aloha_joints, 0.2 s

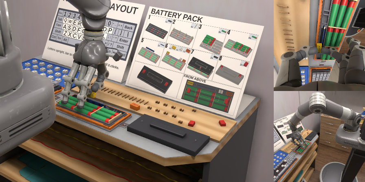R joints -54 64 -49 98 40 66 138, 560 178 46, -13 -1 -99, -99 -6 13, 8, tips 0 -17 158, 30 94 176, 0 14 160, -30 94 176. Torso joints 829. Base. Camera -289 -550 589, 76 49 -43, 55 -83 2
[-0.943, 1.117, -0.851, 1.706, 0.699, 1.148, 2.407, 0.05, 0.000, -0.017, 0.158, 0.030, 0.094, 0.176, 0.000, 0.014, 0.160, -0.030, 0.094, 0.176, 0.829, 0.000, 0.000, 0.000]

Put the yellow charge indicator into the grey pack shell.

[-1.008, 1.132, -0.856, 1.674, 0.714, 1.183, 2.528, 0.00, 0.000, -0.014, 0.156, 0.030, 0.094, 0.176, 0.000, 0.009, 0.157, -0.030, 0.094, 0.176, 0.829, 0.000, 0.000, 0.000]
